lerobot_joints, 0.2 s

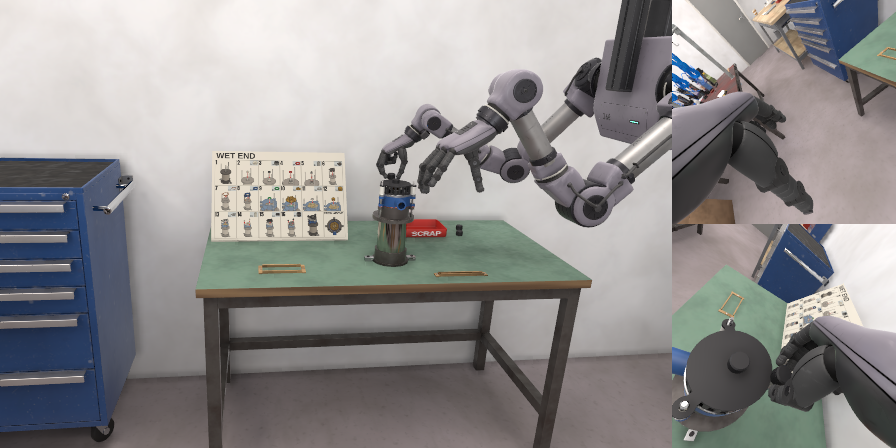R joints 25 20 96 14 -85 9, 588 -407 285, -1 -2 -100, 99 -16 0, 28, tips 15 26 124, 22 68 125, 5 68 125, -11 40 63, -27 39 55. L joints 39 3 105 3 -107 1, 590 285 412, 0 0 -100, -100 0 0, 96, tips 15 12 123, 26 -105 124, 5 -106 125, -16 -106 122, -40 -102 103. Torso joints 518. Base. Camera 900 1314 653, -7 -95 -30, -100 6 4
{"right_j1.pos": 25.2, "right_j2.pos": 20.0, "right_j3.pos": 95.8, "right_j4.pos": 13.5, "right_j5.pos": -84.6, "right_j6.pos": 9.3, "right_grip.pos": 29, "right_thumb_x.pos": 15.2, "right_thumb_y.pos": 25.6, "right_thumb_z.pos": 124.5, "right_index_x.pos": 22.4, "right_index_y.pos": 67.9, "right_index_z.pos": 125.0, "right_middle_x.pos": 5.0, "right_middle_y.pos": 68.4, "right_middle_z.pos": 125.5, "right_ring_x.pos": -11.3, "right_ring_y.pos": 39.7, "right_ring_z.pos": 63.0, "right_little_x.pos": -27.4, "right_little_y.pos": 38.7, "right_little_z.pos": 55.4, "left_j1.pos": 39.2, "left_j2.pos": 2.9, "left_j3.pos": 105.3, "left_j4.pos": 3.1, "left_j5.pos": -107.5, "left_j6.pos": 0.9, "left_grip.pos": 100, "left_thumb_x.pos": 15.0, "left_thumb_y.pos": 12.0, "left_thumb_z.pos": 123.1, "left_index_x.pos": 25.9, "left_index_y.pos": -105.5, "left_index_z.pos": 124.4, "left_middle_x.pos": 5.0, "left_middle_y.pos": -106.2, "left_middle_z.pos": 125.3, "left_ring_x.pos": -16.1, "left_ring_y.pos": -106.3, "left_ring_z.pos": 121.7, "left_little_x.pos": -39.7, "left_little_y.pos": -102.0, "left_little_z.pos": 103.2, "t1.pos": 518.1, "forward.pos": 0.0, "left.pos": 0.0, "turn_left.pos": 0.0}

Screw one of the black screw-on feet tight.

{"right_j1.pos": 26.9, "right_j2.pos": 27.9, "right_j3.pos": 92.8, "right_j4.pos": 38.2, "right_j5.pos": -83.8, "right_j6.pos": -14.5, "right_grip.pos": 29, "right_thumb_x.pos": 14.5, "right_thumb_y.pos": 25.7, "right_thumb_z.pos": 124.6, "right_index_x.pos": 22.2, "right_index_y.pos": 68.2, "right_index_z.pos": 125.1, "right_middle_x.pos": 5.0, "right_middle_y.pos": 68.0, "right_middle_z.pos": 125.5, "right_ring_x.pos": -11.4, "right_ring_y.pos": 40.3, "right_ring_z.pos": 65.4, "right_little_x.pos": -27.3, "right_little_y.pos": 37.7, "right_little_z.pos": 59.4, "left_j1.pos": 39.2, "left_j2.pos": 2.9, "left_j3.pos": 105.2, "left_j4.pos": 3.0, "left_j5.pos": -107.4, "left_j6.pos": 0.8, "left_grip.pos": 100, "left_thumb_x.pos": 15.0, "left_thumb_y.pos": 12.0, "left_thumb_z.pos": 123.1, "left_index_x.pos": 25.9, "left_index_y.pos": -105.4, "left_index_z.pos": 124.4, "left_middle_x.pos": 5.0, "left_middle_y.pos": -106.2, "left_middle_z.pos": 125.3, "left_ring_x.pos": -16.1, "left_ring_y.pos": -106.3, "left_ring_z.pos": 121.7, "left_little_x.pos": -39.7, "left_little_y.pos": -102.0, "left_little_z.pos": 103.2, "t1.pos": 518.1, "forward.pos": 0.1, "left.pos": 0.0, "turn_left.pos": 0.0}
